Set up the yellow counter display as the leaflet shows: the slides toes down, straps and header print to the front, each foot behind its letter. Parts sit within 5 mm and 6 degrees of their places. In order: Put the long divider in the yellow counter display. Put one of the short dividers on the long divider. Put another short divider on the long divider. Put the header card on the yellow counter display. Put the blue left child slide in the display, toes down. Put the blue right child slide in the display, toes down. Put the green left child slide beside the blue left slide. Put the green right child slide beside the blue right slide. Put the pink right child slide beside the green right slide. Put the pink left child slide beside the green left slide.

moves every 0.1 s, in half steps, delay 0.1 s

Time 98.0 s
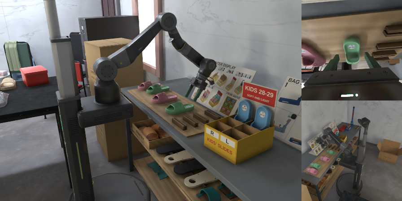C521 R554639618450583477541500409081e519524626

hold
hold
R501498498
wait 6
R480516491500498500500
R463536484
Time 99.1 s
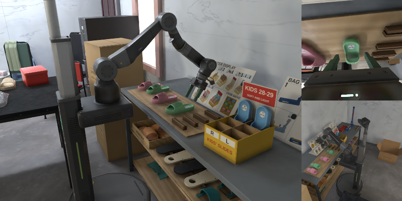C521 R554640618450583477542500409081e519524626

R461546483
R469548485
R476546490
R483538494
R491520497
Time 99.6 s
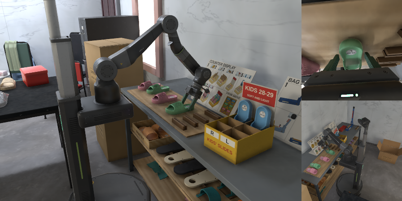C521 R546652614449583476542500409081e521528626

hold
hold
R498500499500500500460
R498500499500500500460
R498498499500500500460
hold
